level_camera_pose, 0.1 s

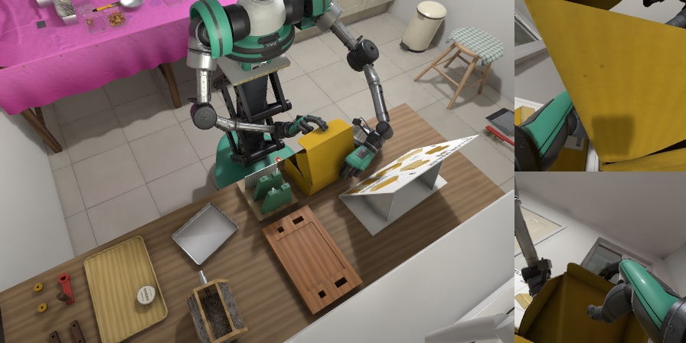R 269 910 752, 71 -9 -69, -5 -100 9, 53, tips 15 12 124, 24 80 126, 6 80 126, -10 40 66, -22 39 59. L 361 1027 646, -23 95 -21, 70 31 65, 0, tips 14 -43 123, 22 -47 124, 5 -48 124, -10 -43 56, -22 -42 51. Base. Camera 1883, 2 84 54, 100 -3 0
R567727438571491431495400509053t500500500i500500500m500500500r500500500l500500500 L590757412477595479570531565000t500500500i500500500m500500500r500500500l500500500 B500500500

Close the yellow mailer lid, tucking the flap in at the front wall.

R565724441570505429503400495051t500501500i500498500m500498500l500500499 Lt504482492i498506497m500508496l501500500
